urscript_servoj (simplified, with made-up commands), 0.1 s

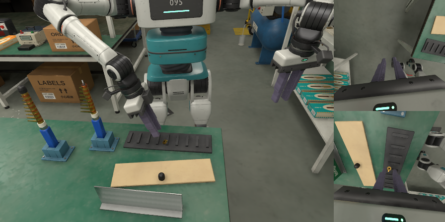R joints 106 32 -129 98 -67 41 149, 478 -96 75, 5 33 -94, -99 14 0, 25. L joints 96 58 -93 95 -82 96 -131, 457 324 177, -10 -2 -99, 21 -98 0, 26. Torso joints 363. Base. Camera 1028 -31 590, -79 -3 -62, 1 100 -6
right: servoj([1.8556, 0.5536, -2.2553, 1.7142, -1.1737, 0.7188, 2.5979])
right: rq_move(204)
left: servoj([1.6704, 1.0103, -1.6222, 1.6506, -1.4331, 1.6672, -2.2859])
left: rq_move(203)
set_torso([0.363])
set_base([0.000, 0.000, 0.0000])

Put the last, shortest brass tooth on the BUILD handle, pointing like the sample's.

right: servoj([1.8100, 0.5109, -2.2628, 1.6799, -1.1942, 0.6826, 2.6151])
